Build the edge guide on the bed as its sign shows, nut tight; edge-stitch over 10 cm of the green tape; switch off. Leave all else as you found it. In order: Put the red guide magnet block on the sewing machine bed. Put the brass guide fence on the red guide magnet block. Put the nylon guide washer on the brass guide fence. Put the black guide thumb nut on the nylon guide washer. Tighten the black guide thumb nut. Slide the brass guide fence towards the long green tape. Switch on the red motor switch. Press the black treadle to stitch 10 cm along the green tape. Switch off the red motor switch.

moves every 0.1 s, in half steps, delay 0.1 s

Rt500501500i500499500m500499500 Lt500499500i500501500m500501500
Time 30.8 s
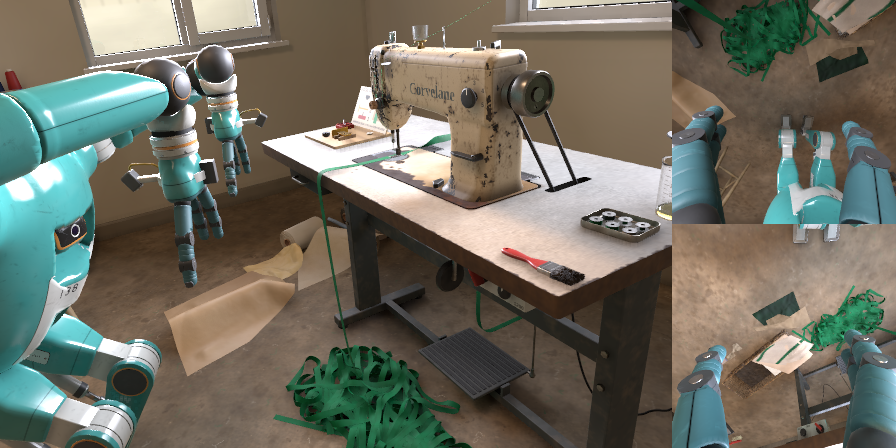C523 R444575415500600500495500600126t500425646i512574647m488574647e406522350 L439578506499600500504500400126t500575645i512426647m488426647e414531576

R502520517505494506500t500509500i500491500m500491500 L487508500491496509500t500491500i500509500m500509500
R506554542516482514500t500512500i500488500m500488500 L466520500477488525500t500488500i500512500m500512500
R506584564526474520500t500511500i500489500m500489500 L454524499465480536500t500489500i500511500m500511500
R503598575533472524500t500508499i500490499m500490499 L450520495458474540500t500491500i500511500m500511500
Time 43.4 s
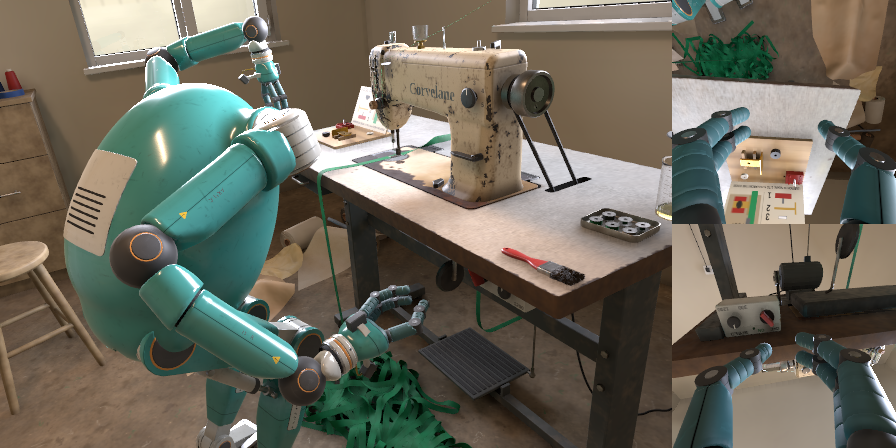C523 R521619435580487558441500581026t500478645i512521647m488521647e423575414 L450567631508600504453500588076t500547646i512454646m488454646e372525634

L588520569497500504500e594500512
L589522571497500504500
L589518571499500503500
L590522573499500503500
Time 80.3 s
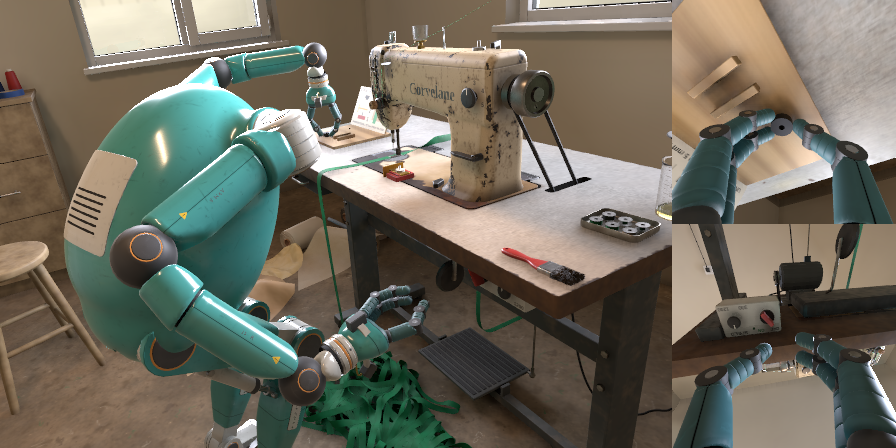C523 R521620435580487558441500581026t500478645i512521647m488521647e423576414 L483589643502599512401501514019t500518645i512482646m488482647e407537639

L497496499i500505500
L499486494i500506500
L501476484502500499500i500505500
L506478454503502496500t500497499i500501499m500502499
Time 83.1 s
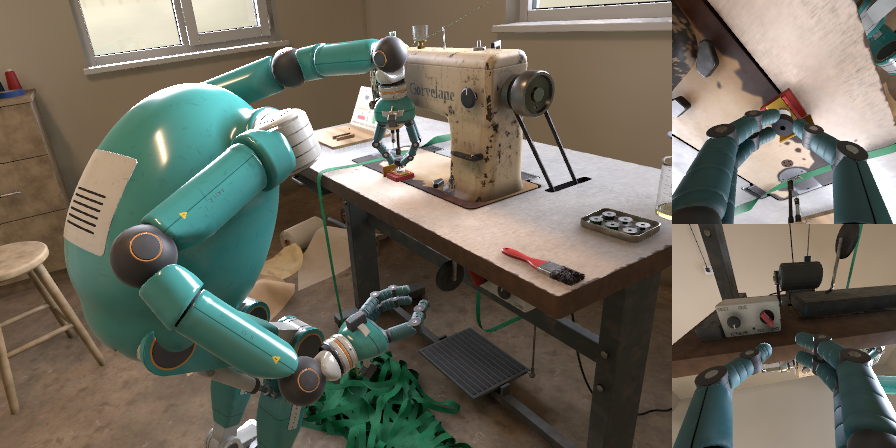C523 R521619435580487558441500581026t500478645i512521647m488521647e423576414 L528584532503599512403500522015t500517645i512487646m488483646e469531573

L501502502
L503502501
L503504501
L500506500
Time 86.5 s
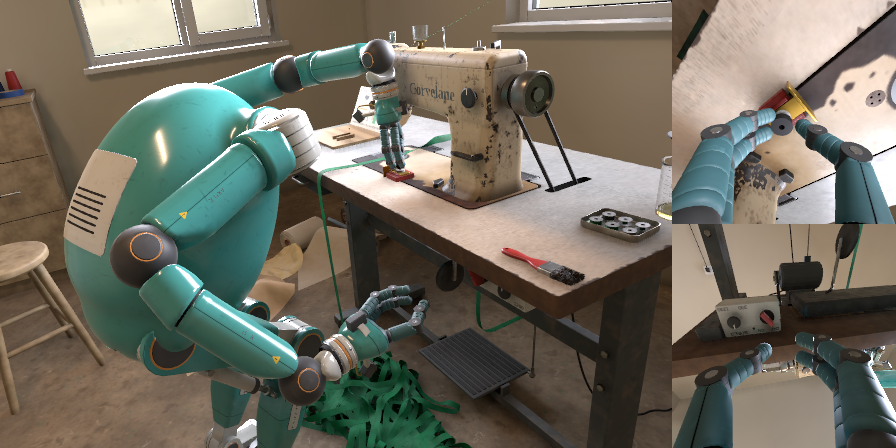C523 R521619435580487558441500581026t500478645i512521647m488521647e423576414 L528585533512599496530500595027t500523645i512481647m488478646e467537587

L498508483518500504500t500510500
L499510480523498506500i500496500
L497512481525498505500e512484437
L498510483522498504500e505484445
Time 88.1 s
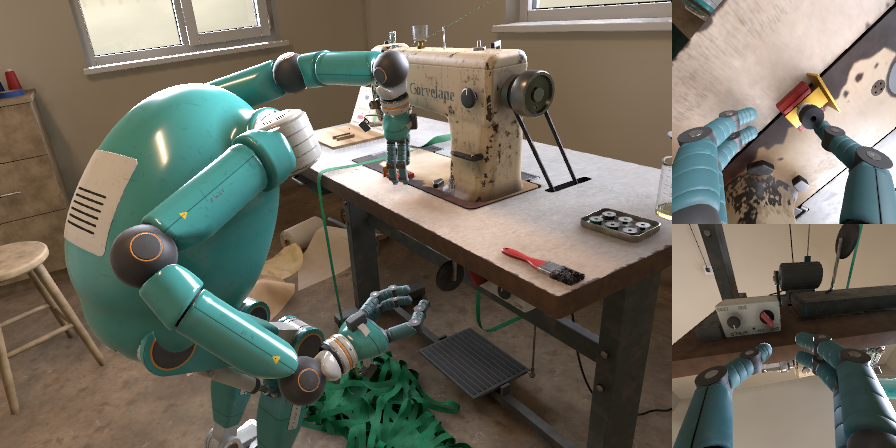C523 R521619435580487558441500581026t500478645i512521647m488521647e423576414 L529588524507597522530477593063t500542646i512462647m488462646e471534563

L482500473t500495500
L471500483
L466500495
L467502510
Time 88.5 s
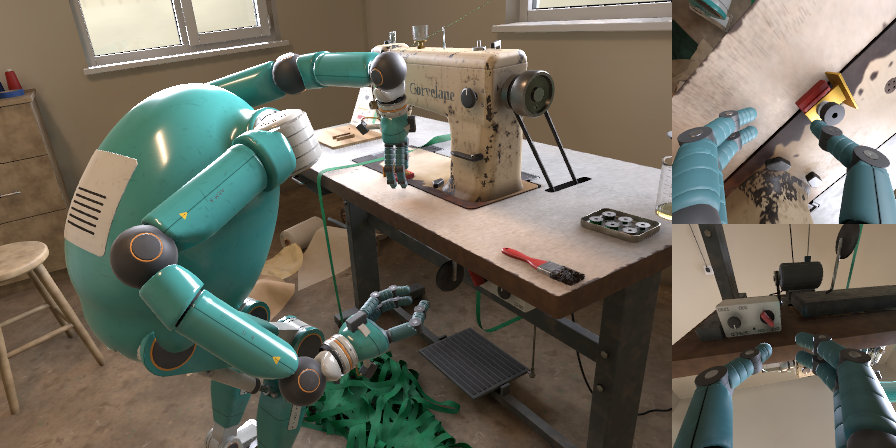C523 R521620435580487558441500581026t500478645i512521647m488521647e423576414 L527588519507597522531477592058t500537645i512462647m488462646e471533561

L473502518t500501500
L484500526t500503500
L493500531t500504500
L508500532t500506500
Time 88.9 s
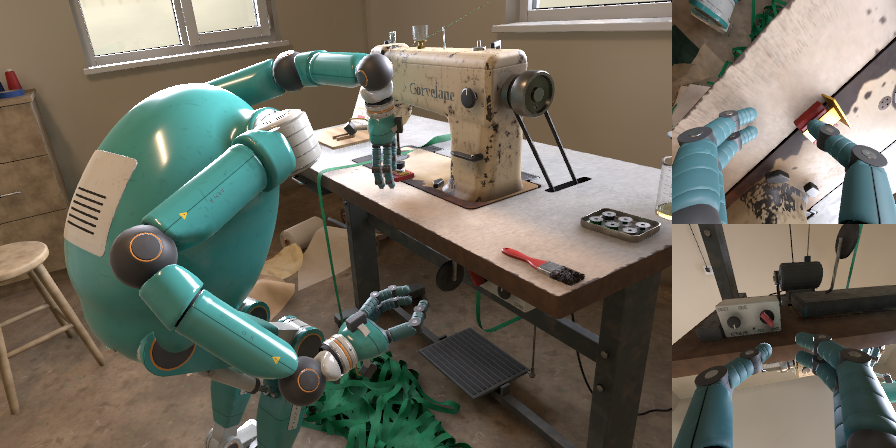C523 R521619435580487558441500581026t500478645i512521647m488521647e423576414 L521589522507597522530477592055t500535645i512462647m488462646e470533568

L518500527
L530500518t500507501
L539500507
L536500491t500502500e505498461
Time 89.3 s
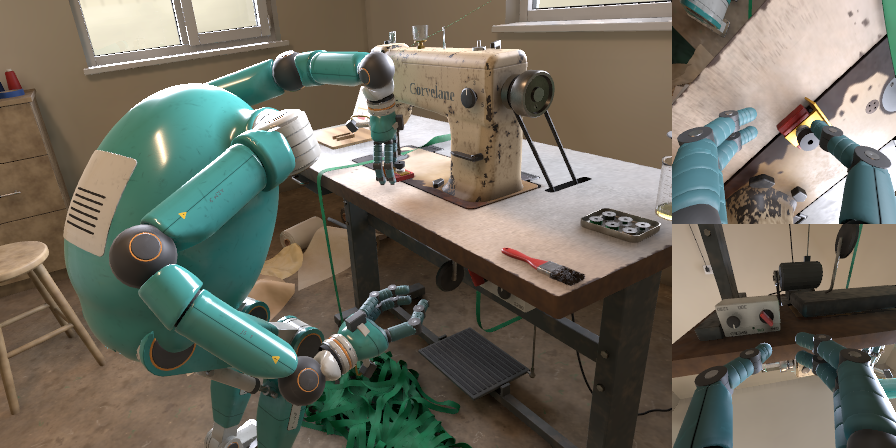C523 R521619435580486558441500581026t500478645i512521647m488521647e423576414 L523588527507597522529477593061t500540645i512462647m488462646e470534571

L528500481
L517500473t500498500
L507500469t500497500
L494500471t500496500
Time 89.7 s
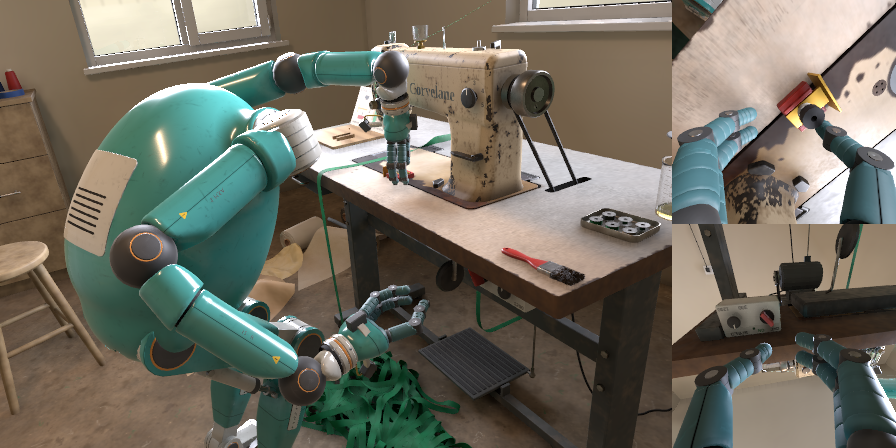C523 R521619435580487558441500581026t500478645i512521647m488521647e423576414 L529589524507597522530477593064t500544646i512462647m488462646e471534563

L482500473t500495500
L471500483t500494500
L464500496
L465502511t500498500
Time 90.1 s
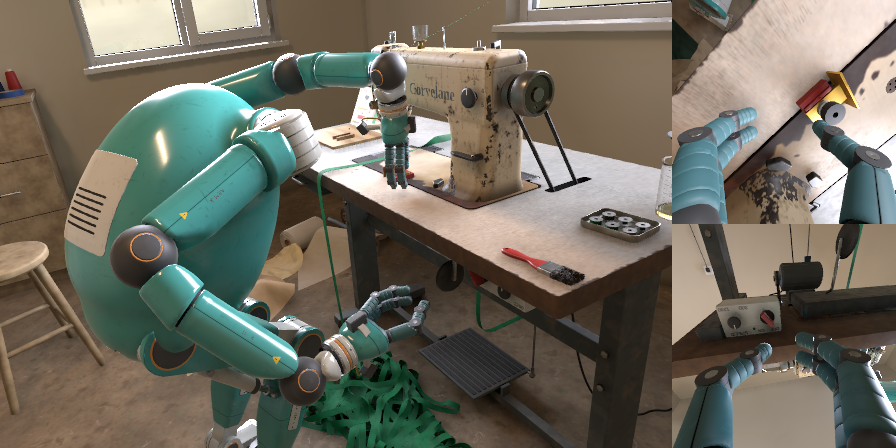C523 R521620435580487558441500581026t500478645i512521647m488521647e423576414 L527589518507597522531477592060t500539646i512462647m488462646e471534560

L474502520
L484500526t500501500
L493500531t500503500
L506500533t500505500
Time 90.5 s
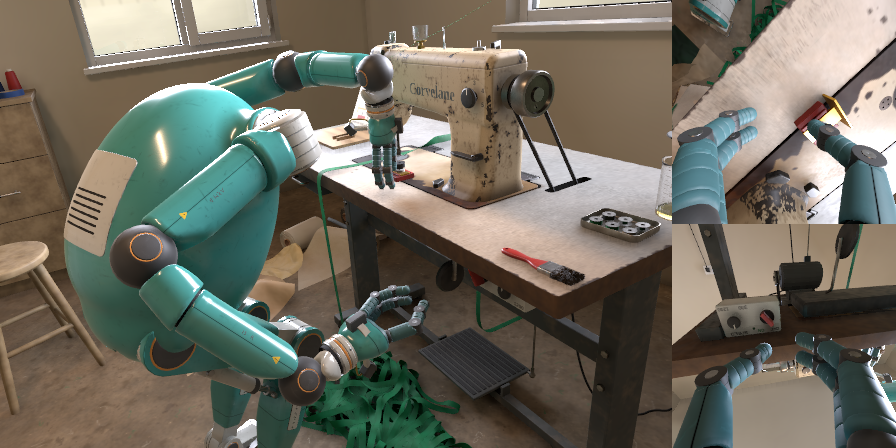C523 R521619435580487558441500581026t500478645i512521647m488521647e423576414 L521589522507597522530477592055t500535645i512462647m488462646e470533568

L519500528t500506500
L530500518t500507500e501498493
L539500507t500507500
L536500491
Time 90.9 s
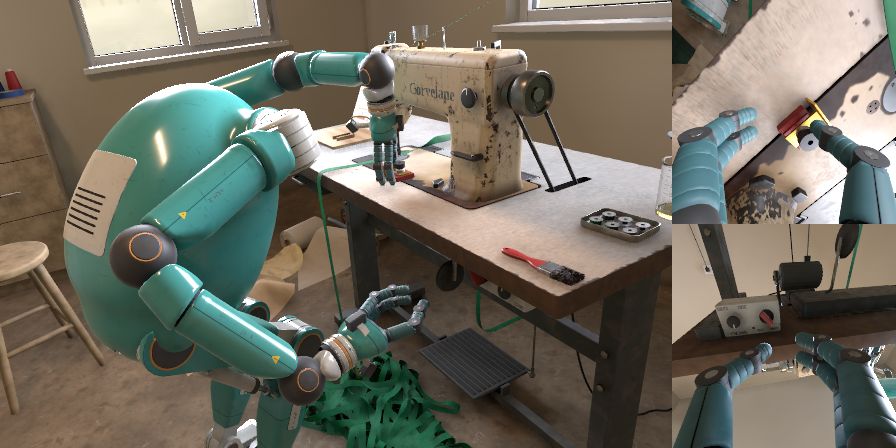C523 R521619435580486558441500581026t500478645i512521647m488521647e423576414 L523589527507597522529477593061t500540645i512462647m488462646e470533571

L528500481
L517500473t500498500
L507500469t500496500
L493500470t500495500
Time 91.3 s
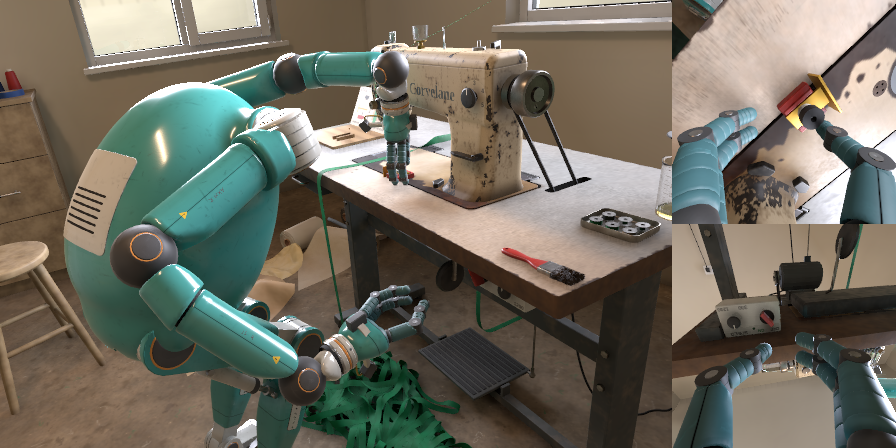C523 R521619435580487558441500581026t500478645i512521647m488521647e423576414 L529589524507597522530477593065t500544645i512462647m488462646e471534563

L482500473t500494500
L472500485t500494500
L465500498t500495500
L467502510
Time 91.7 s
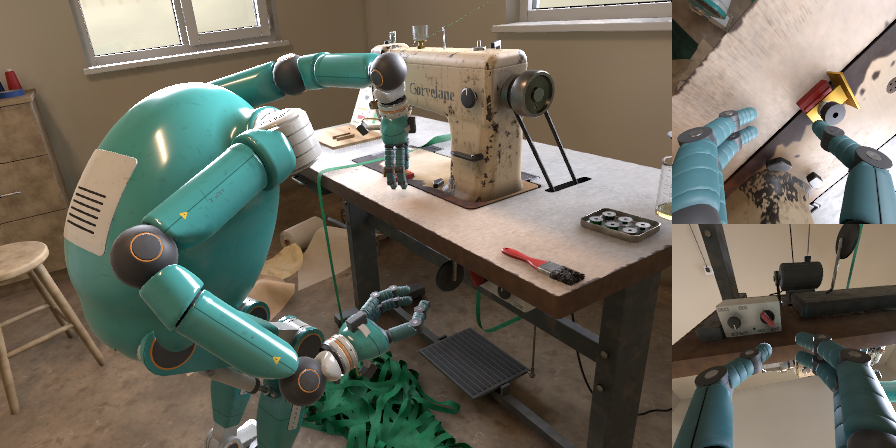C523 R521620435580487558441500581026t500478645i512521647m488521647e423576414 L527589518507597522531477592059t500538645i512462647m488462646e471534561

L472502519t500500501
L483500527t500502501e494490537
L493500531
L507500530t500505500
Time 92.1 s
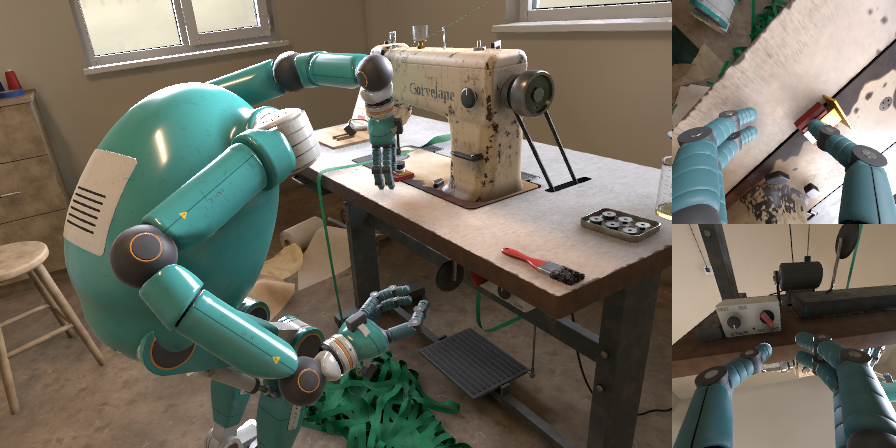C523 R521620435580487558441500581026t500478645i512521647m488521647e423576414 L521589522507597522530477592055t500535645i512462647m488462646e470533568

L519500528t500505500
L532500522t500506500
L540500515t500506500
L525502505t500503500
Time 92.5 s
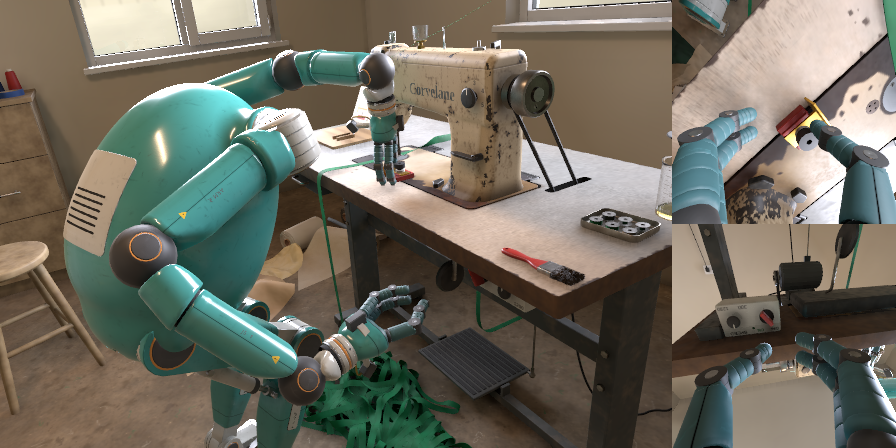C523 R521619435580487558441500581026t500478645i512521647m488521647e423576414 L523589528507597522529477593060t500539646i512462647m488462646e470533571

Lt500501500
Lt500499500
Lt500498500
hold
L500498496t500498500
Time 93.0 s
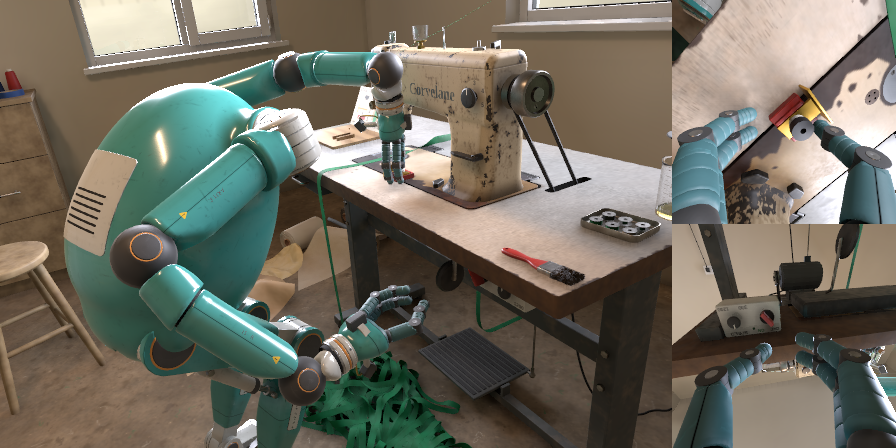C523 R521619435580487558441500581026t500478645i512521647m488521647e423576414 L527589528507597522530477593061t500541646i512462647m488462646e470534569

L499498489
L510500484
L518500479
L517500471t500496500
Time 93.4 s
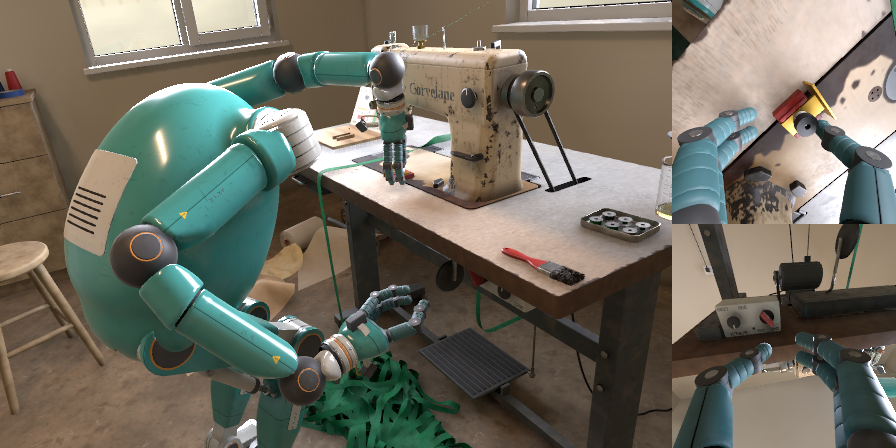C523 R521619435580487558441500581026t500478645i512521647m488521647e423576414 L528589526507597522530477593063t500542646i512462647m488462646e471534567

L506500468
L492500468t500495499
L482500473t500495499
L471500483t500495499
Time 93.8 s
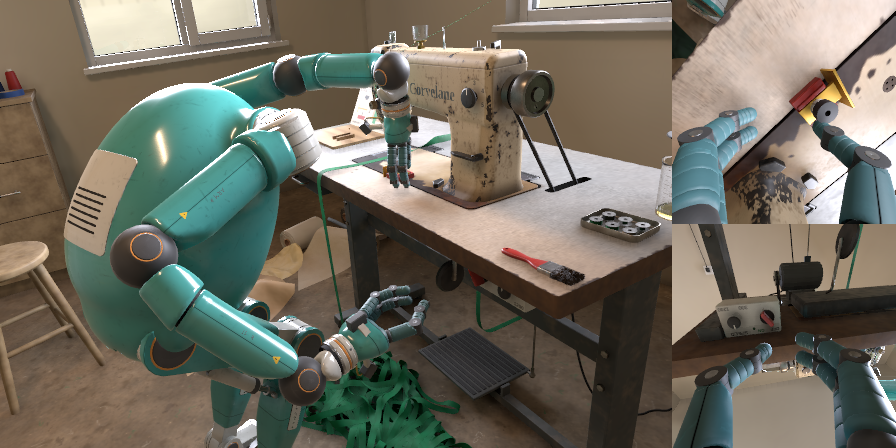C523 R521620435580487558441500581026t500478645i512521647m488521647e423576414 L529589520507597522531477592060t500540646i512462647m488462646e471535560

L467500497
L469500509498498501500t500499500e497490533
L473500518t500502500
L483500524
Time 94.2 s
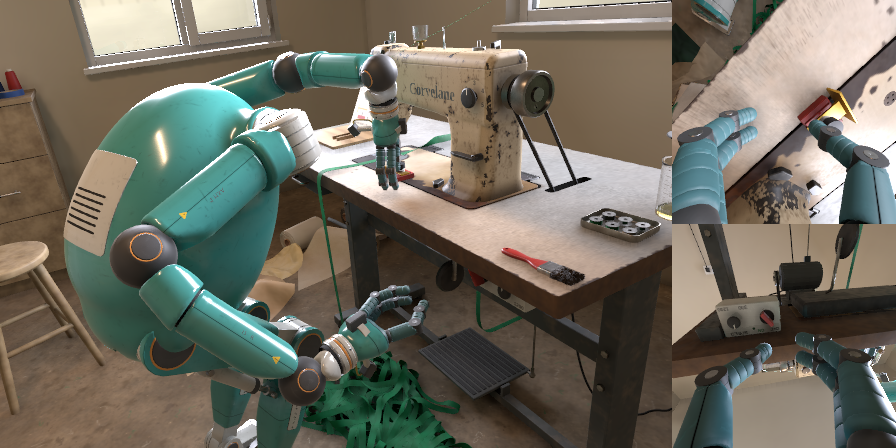C523 R521620435580487558441500581026t500478645i512521647m488521647e423576414 L522589520507597521530478593057t500536645i512462647m488462646e471533564

L493500531t500504501
L507500530t500505501
L518500527t500506501
L530500518t500506501
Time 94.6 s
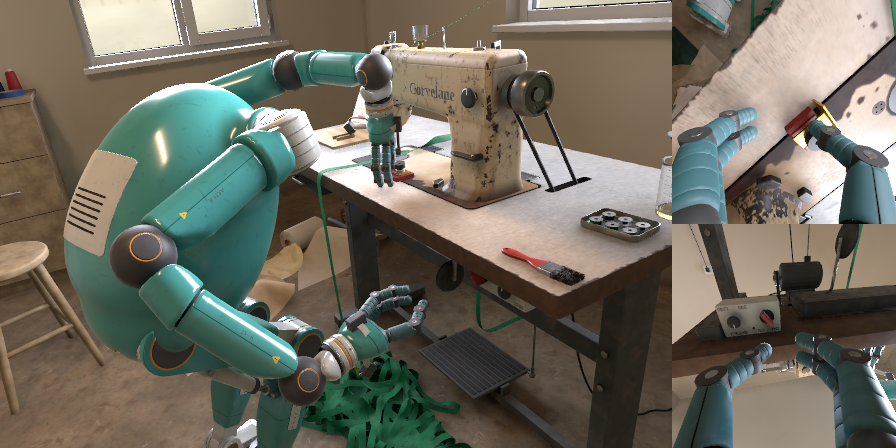C523 R521619435580487558441500581026t500478645i512521647m488521647e423576414 L521589525507598521530478593057t500536645i512462647m488462646e470533571

L539500507
L536502491
L527500479
L517500473t500497500
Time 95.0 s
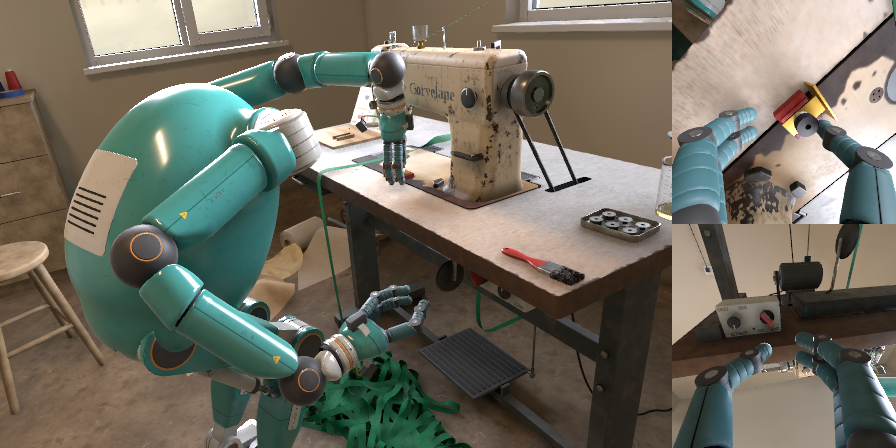C523 R521619435580487558441500581026t500478645i512521647m488521647e423576414 L528589526506598521530478593065t500544646i512462647m488462646e471534567

L507500469t500496499
L496500466t500495499
L489498465t500494499
L488498477t500493499
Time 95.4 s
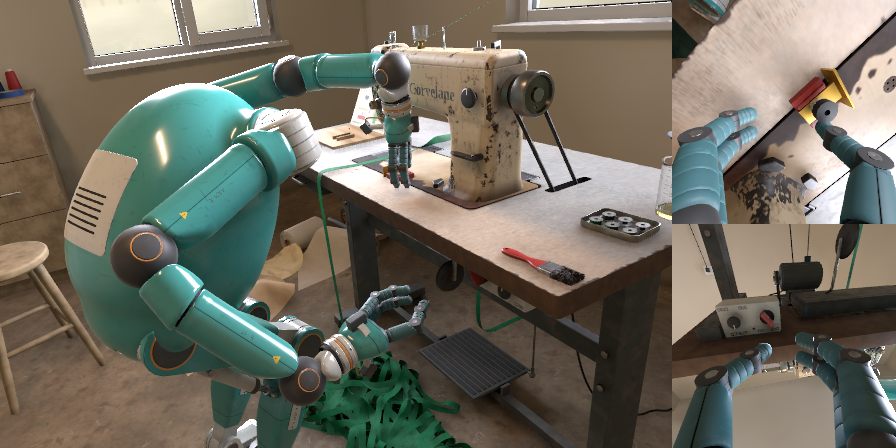C523 R521619435580487558441500581026t500478645i512521647m488521647e423576414 L529589521507598521530478593065t500544646i512462647m488462646e471535560

L494500492t500497500
Lt500500501
hold
L500498500500498500500t500496500i500504500m500504500
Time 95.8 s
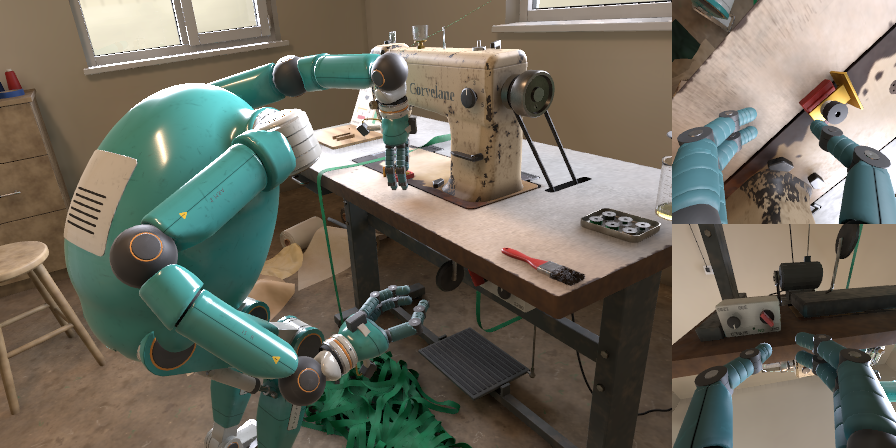C523 R521619435580487558441500581026t500478645i512521647m488521647e423576414 L528589518507598521530478593059t500539646i512462647m488462646e471535559

L502488504499492498500t500495500i500505500m500505500
L502480508495482496500t500495500i500505500
L500478531486456491500t500495500i500505500m500505500e494482546
L499482555477426487500t500495500i500505500m500505500e491486582
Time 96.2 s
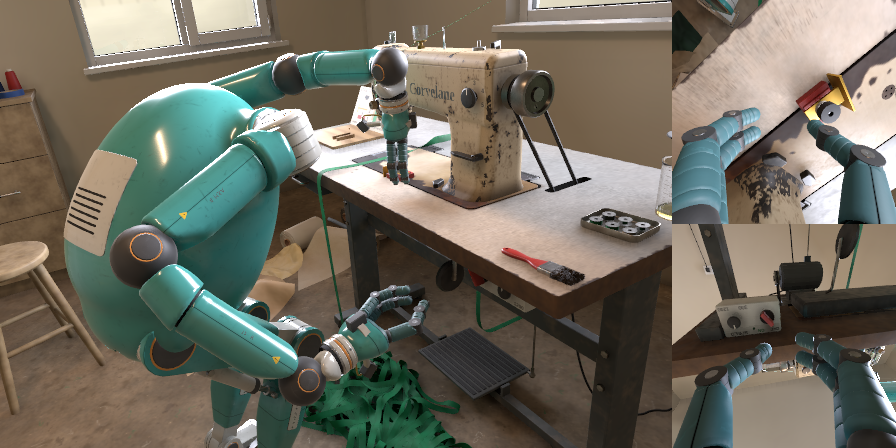C523 R521619435580487558441500581026t500478645i512521647m488521647e423576414 L528587519507598520524479595052t500535646i512466647m488466646e471534559

L498488566475408482500t500495500i500505500m500505500e489496596
L497496564475400482500t500496501i500505500m500505500e486500591
L499502541478396484500t500495500i500506500m500505500e487498561
L499506519481392490500t500495500i500506500m500505500
